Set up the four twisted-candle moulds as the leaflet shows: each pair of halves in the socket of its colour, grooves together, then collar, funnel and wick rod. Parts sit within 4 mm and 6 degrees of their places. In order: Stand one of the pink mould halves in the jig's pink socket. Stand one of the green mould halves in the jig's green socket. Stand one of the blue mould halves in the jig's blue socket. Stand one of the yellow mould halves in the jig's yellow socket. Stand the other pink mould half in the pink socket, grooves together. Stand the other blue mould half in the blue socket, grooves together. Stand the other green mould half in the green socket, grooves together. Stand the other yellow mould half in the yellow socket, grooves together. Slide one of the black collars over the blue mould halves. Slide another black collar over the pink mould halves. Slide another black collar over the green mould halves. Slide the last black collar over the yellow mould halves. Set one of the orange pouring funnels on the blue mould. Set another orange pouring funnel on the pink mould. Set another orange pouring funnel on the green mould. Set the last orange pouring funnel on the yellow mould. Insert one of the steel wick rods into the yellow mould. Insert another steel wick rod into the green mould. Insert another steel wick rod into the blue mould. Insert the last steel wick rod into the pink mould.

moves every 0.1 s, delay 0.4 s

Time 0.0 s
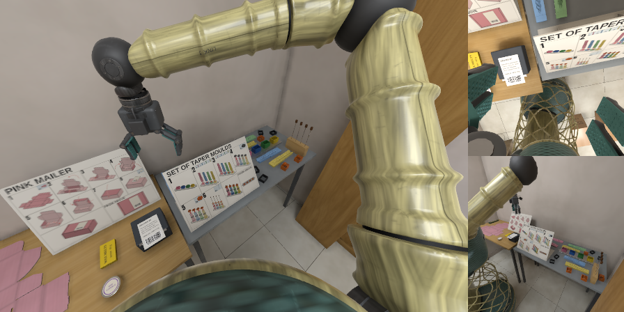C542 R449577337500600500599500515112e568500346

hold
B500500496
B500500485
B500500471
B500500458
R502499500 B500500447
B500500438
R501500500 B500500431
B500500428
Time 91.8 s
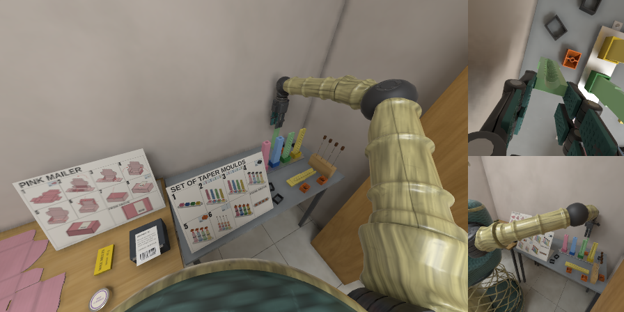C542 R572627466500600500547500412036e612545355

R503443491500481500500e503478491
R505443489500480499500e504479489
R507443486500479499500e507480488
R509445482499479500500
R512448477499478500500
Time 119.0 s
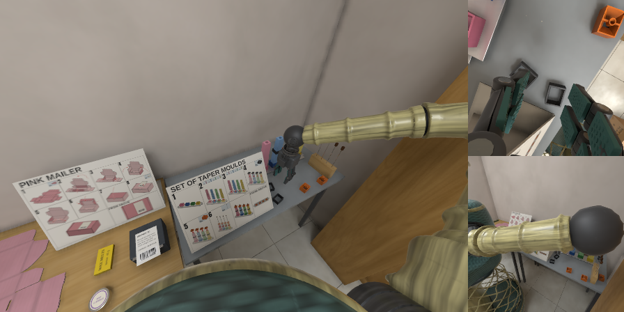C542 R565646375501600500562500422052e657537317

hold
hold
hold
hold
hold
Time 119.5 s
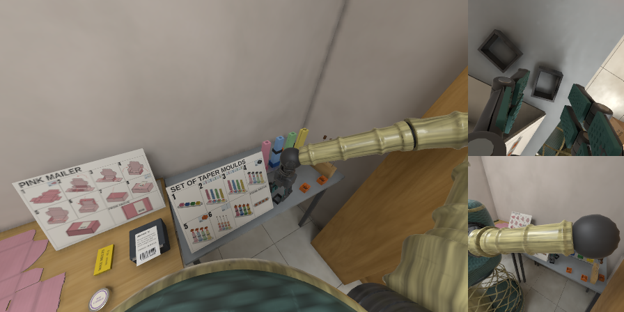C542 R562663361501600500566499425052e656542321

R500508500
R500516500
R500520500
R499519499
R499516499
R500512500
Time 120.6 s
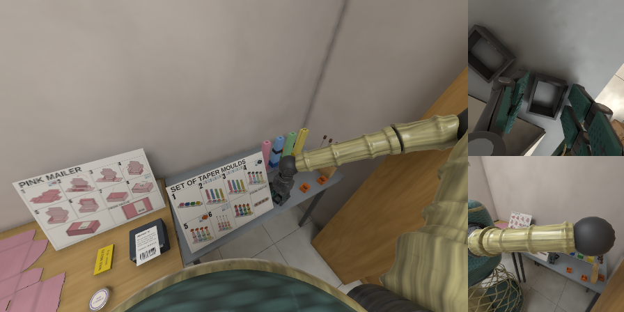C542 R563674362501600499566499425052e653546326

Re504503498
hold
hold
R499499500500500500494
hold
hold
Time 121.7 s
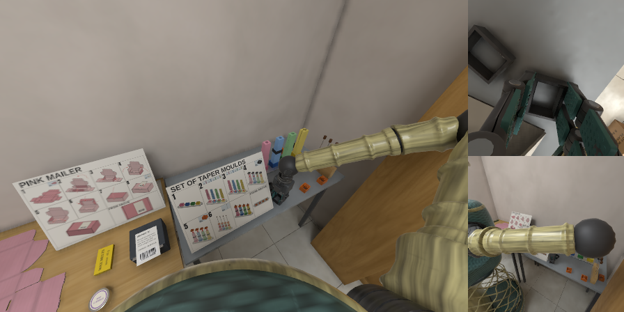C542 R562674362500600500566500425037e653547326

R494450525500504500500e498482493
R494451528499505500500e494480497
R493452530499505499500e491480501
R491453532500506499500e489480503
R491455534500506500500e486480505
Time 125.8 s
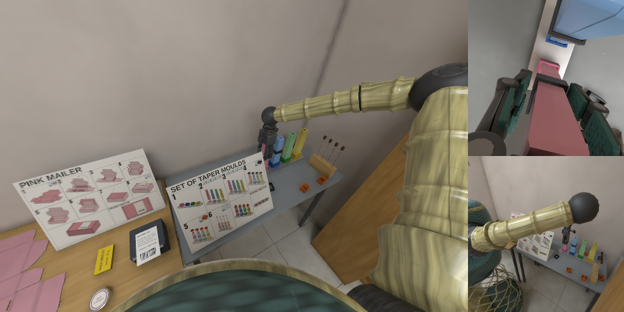C542 R548645413502600500547499412049e628533342

R500472500500500500503
R499456499e504484489
R500449499e506483487
R501455497500498500500e506485487
R505467492500495499500e509489487
R514480479499489500500e521496481
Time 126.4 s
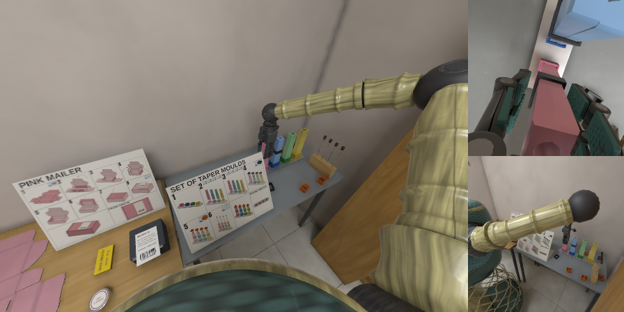C542 R549639413502600500546500411050e629530340

R521488467499482500500e533502473
R523502461500476500500e535510473
R520516463500473500500e533517477
R514534468499469500500e526523486
R510548472498465500500e518526495
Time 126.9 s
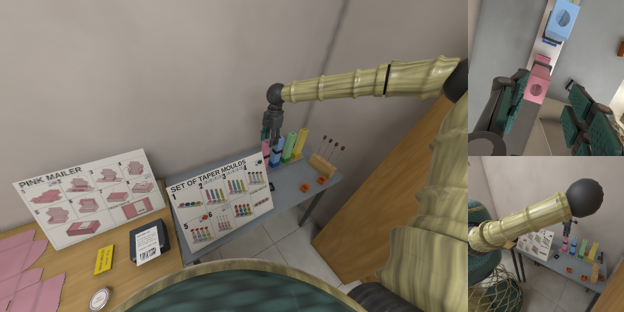C542 R552618409502600501554499416052e636523331

R504555476499463500500e509526503
R498556480499463500500e504524508
R491556483499466500500e495522516
R486554486500470500500e489519520
R486543491500478500500e487514519
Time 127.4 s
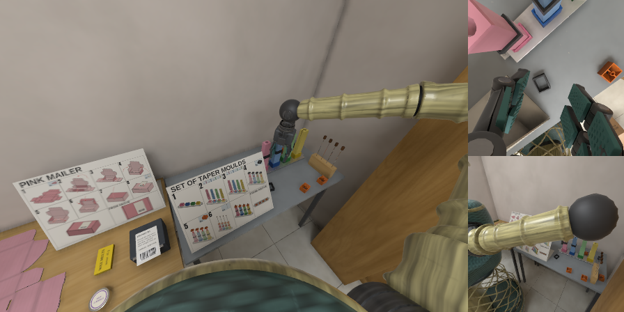C542 R561631390501600500590500457052e652533322

R488529494500487500500e489510515
R492514497500494500500
hold
hold
hold
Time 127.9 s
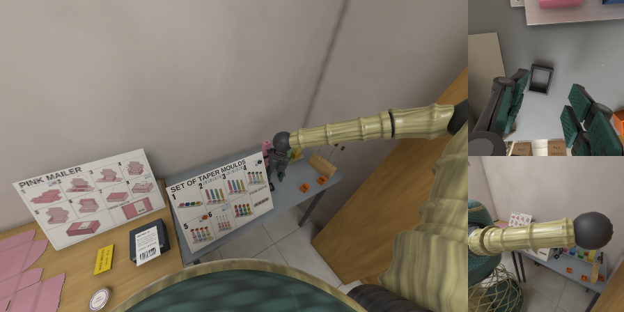C542 R557660381501600499599499515052e649544330

R500507500
R500516500
R500520500
R500519500
R499516499e499509504
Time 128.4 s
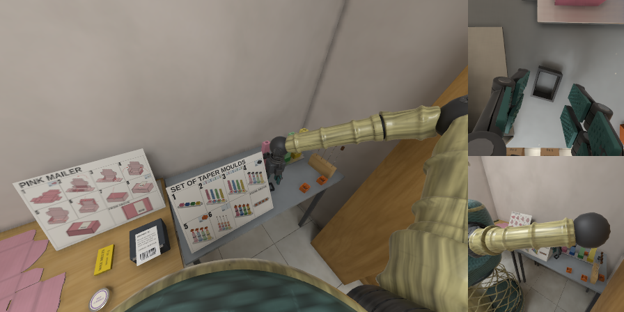C542 R555664381501600499598499521052e647545332

R499511499
R500506499
hold
hold
R500499500500500501481
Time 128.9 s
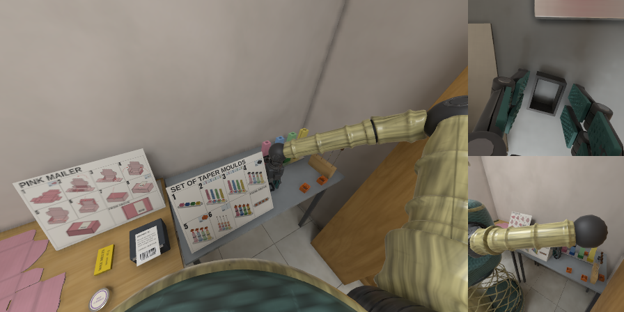C542 R555673381501600499598499520052e644549336

hold
hold
R499500500
hold
R499500500501500500494
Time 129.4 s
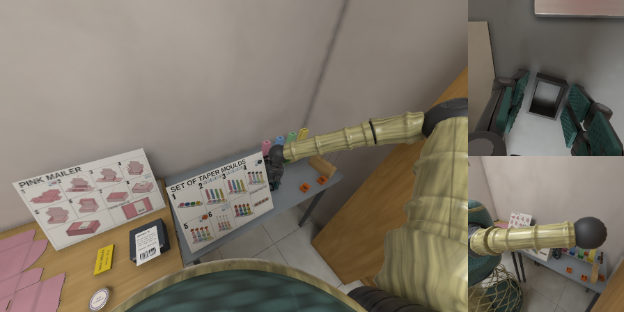C542 R555674380500600499598500520046e645550336

hold
hold
R501489500500497499500
R503477502500493499500
R509464507500486500500e513488484
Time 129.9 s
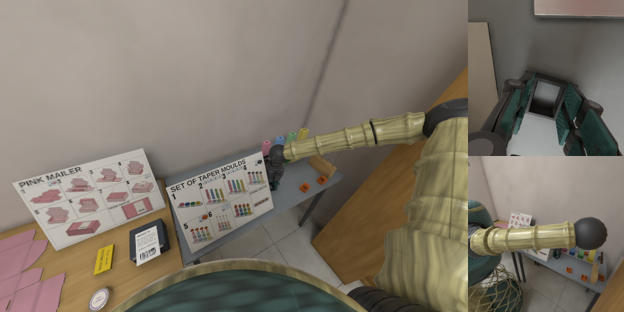C542 R555674381500600500598500520037e645550336

R517457513499479500500e518490479
R524455519499473500500e518490478
R526457522500468500500e516492479
R527459524500466499500e515494481
R527461524500465499500e511496485
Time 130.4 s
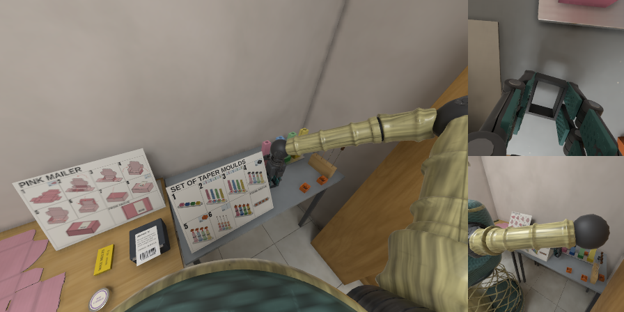C542 R557665382500600500595500532037e648546332

R526462527500464499500e508497489
R525463528501464499500
R523464530501464500500
R521465533500465500500
R518466538500465499500e492495508
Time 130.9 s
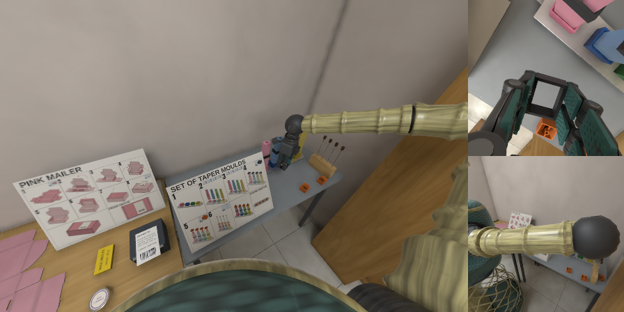C542 R571642394500600499560501580037e657543320

R515467542501466499500e488496513
R512472544501469499500e482494518
R508477544500473499500e478493521
R504483537501480500500e480496520
R502490527501488500500e486499514
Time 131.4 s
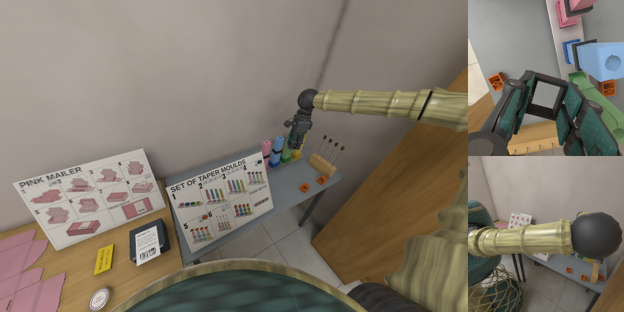C542 R584622412499600499497501600037e656540320

R501495513501494500500
R500498504
hold
hold
hold
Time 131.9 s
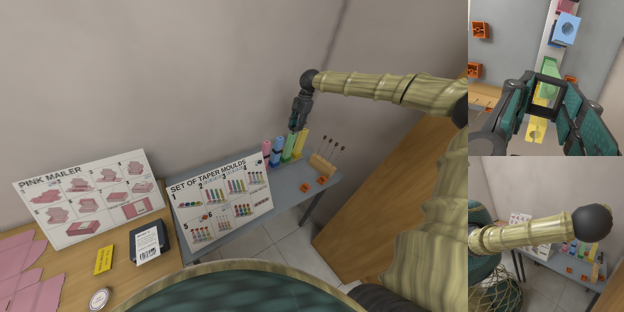C542 R588611433499600499455501589037e647538329

R500508499
R500516499
R500517500
R500513500499500500500
R499510500
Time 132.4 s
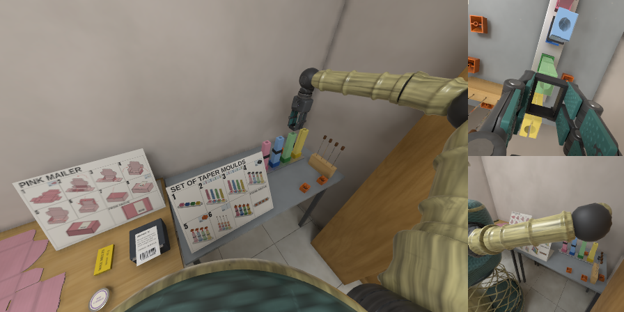C542 R588611434499600499453500588037e646538330

R499510500
R499513499
R499519499e502510502
R500529500e501513504
R500538500e500515505
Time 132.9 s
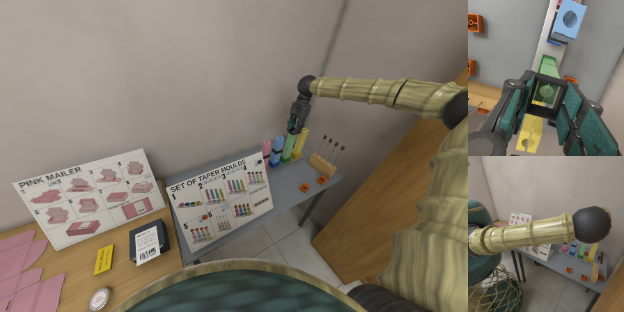C542 R589619434499600498453501588037e646540331

R499539499e500515505
R499534499
R500524500
R500515500
R499506500
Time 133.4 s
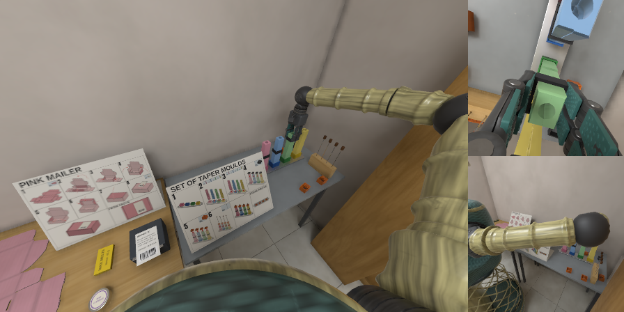C542 R589632434499600498453501588037e646546333

hold
hold
R499500499500500500513
hold
hold
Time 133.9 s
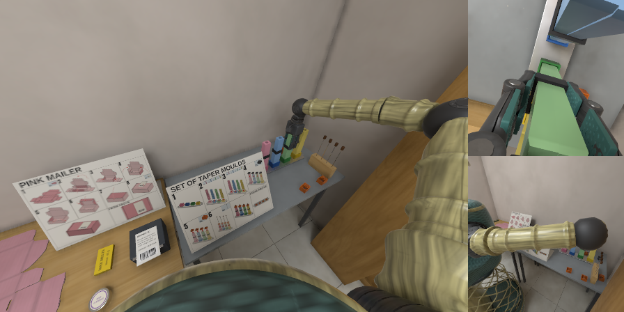C542 R589644434500600499454501589037e645550335

hold
hold
hold
R500488500
R500475500
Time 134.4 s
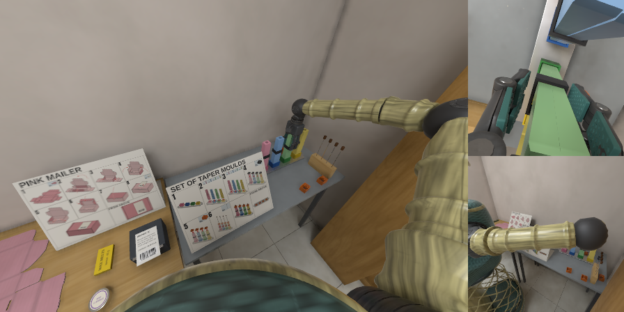C542 R589645434500600499453501589050e645550335

R499460500e503488493
R499453499e504488492
R499458499
R499470500
R499484500
hold
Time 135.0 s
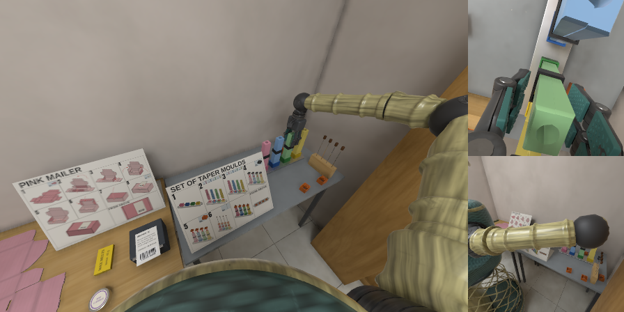C542 R589635434500600499453501588050e646546333

hold
hold
R499500500
Re495488500
Re489476500
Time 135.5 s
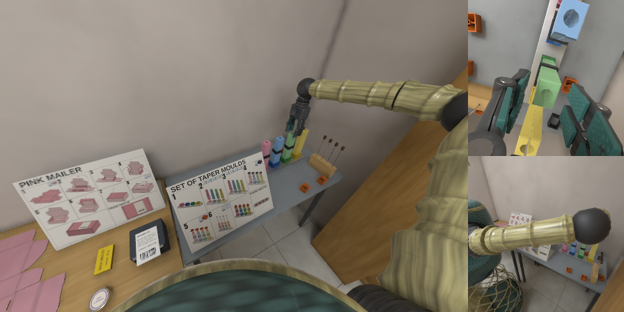C542 R589621434500600499453501589050e646541331

Re485470500
Re484470500
Re482471501
R499499500e480471501
R499499500500499500500e478471501
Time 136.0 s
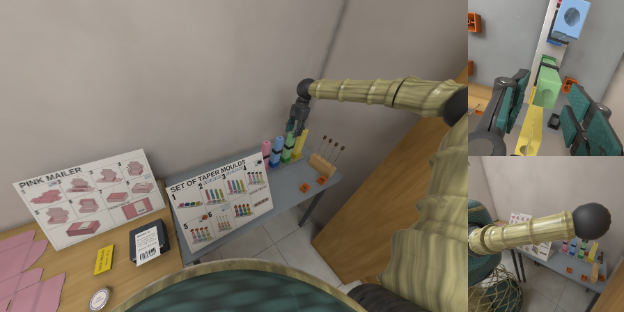C542 R588621434500600499453501588050e644536331

Re476472502
R499499499500500500500e474473502
Re472473502
R499499500e471475503
Re470477504
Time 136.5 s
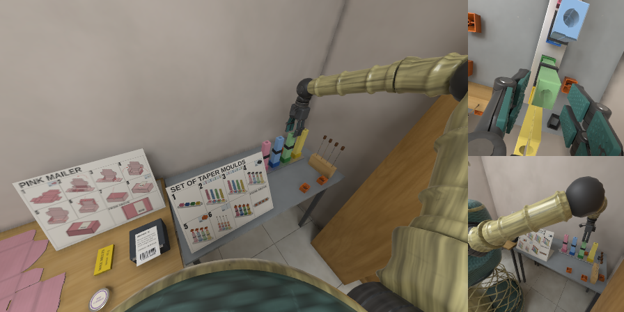C542 R588621434499600499453501588050e633520332

Re469479503
Re468480503
Re468482504
R499499500e467484504
Re467487504
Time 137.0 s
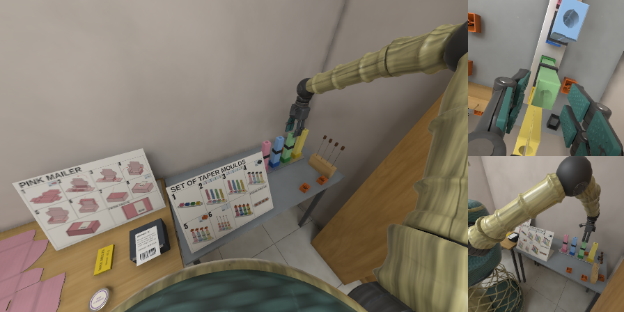C542 R589621434499600498453501588050e618506333

Re467488504
Re466489505
Re467492505
hold
hold
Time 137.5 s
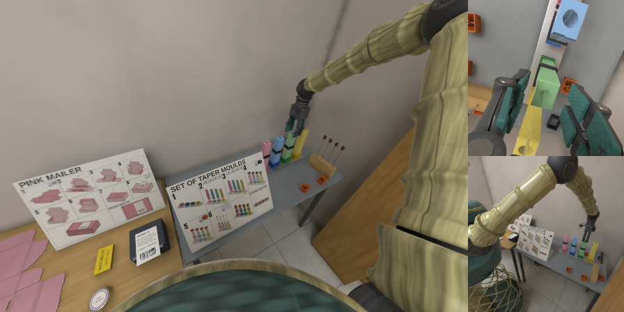C542 R589621434499600499453501588050e601497335

hold
hold
hold
R499493509
R499487522
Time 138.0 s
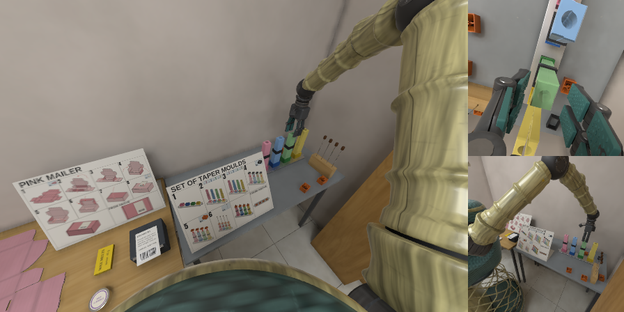C542 R589621434499600499453501588050e589494337

R496489538500501500500e488519519
R494497550500502500500
R495508556501502499500
R500518556501502499500
R507528550501503500500
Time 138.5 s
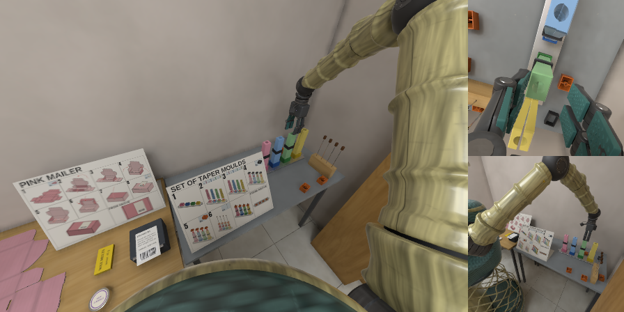C542 R589618439499600499453501588050e588496339

R515536543501503500500
R524542533501503500500
R531544524
R536545513502502499500
R539545504502503499500
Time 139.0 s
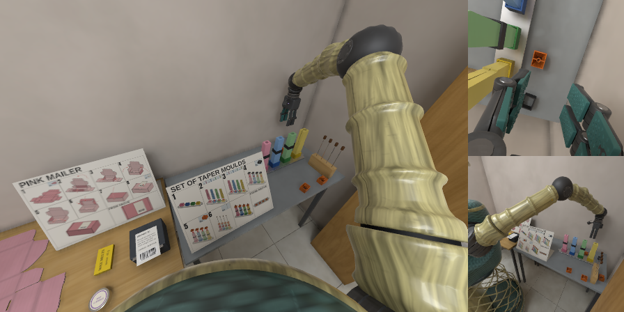C542 R588624467500600498457502590050e582522357

R539544495
R537541490501502500500
R529533489
R520522491
R509511494
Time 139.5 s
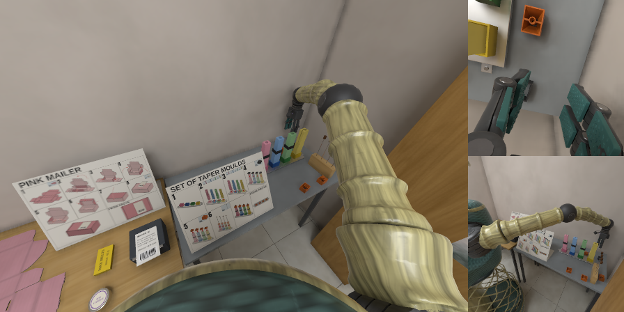C542 R605648478500600498461501592050e587553366

hold
hold
hold
R500507500500501499500
R500515500
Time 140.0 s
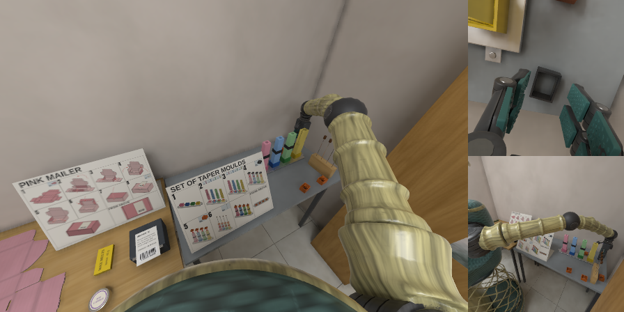C542 R618664474500600499463501593050e595561365

R499519500
R500519499
R500516499
R500511500
R499505500
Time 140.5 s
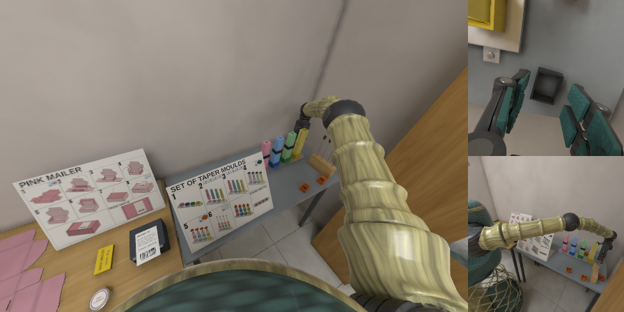C542 R619666474501600499463501593050e595564366

hold
hold
R500499499500500500483
hold
hold
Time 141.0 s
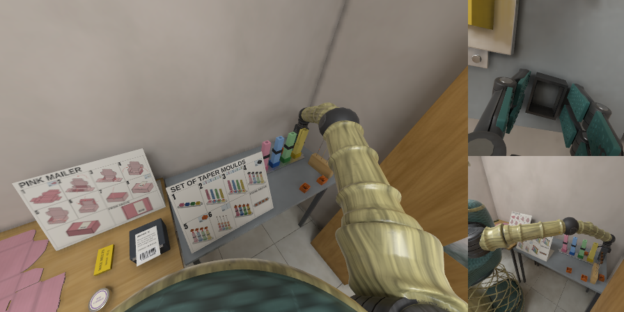C542 R619675474501600499463501593050e594570366

R499500500
hold
R499500500500500500494
hold
hold
R500487499
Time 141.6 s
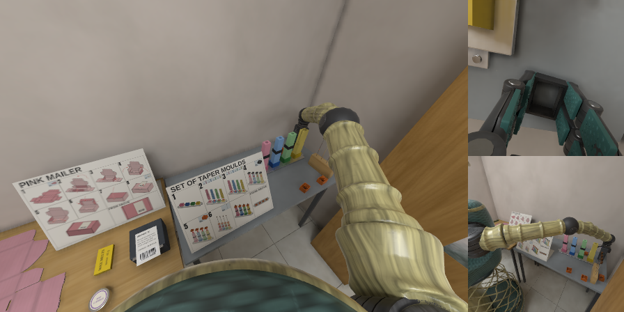C542 R619674474501600499463501593037e594570366

R500473499
R498455498501499500500
R496445495500498500500
R495438494500498500500
R494439492499497500500
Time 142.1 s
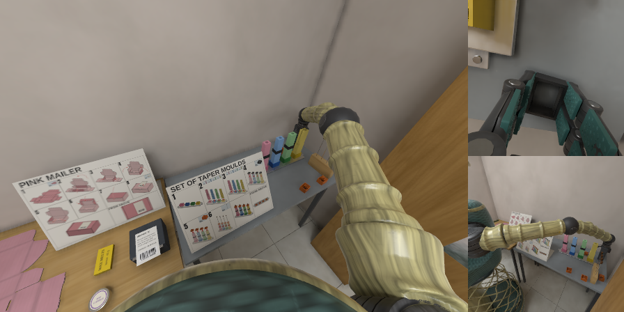C542 R619673474501600499463501593037e594568366

R493440490499497500500e497452487
R492441486499497500500
R489443479499497500500
R488449470499497500500
R487459461499497500500
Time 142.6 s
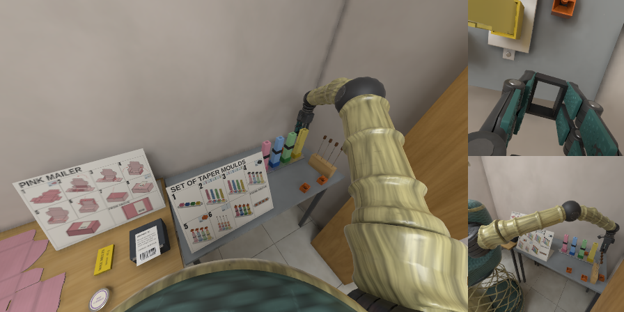C542 R617644472501600500460500592037e596543361

R487469454499498500500
R489480459
R492490469499499500500
R495497484
hold
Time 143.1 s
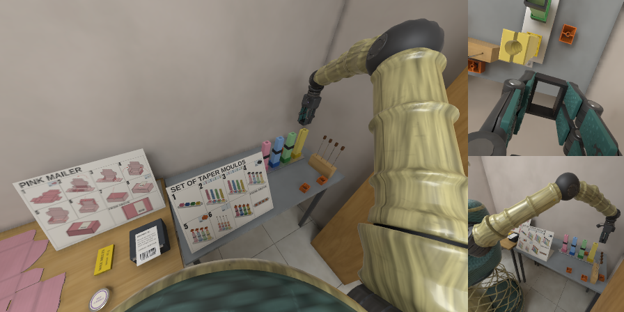C542 R613618461501600500456500590037e596512348

hold
hold
hold
R500507499
R500515499
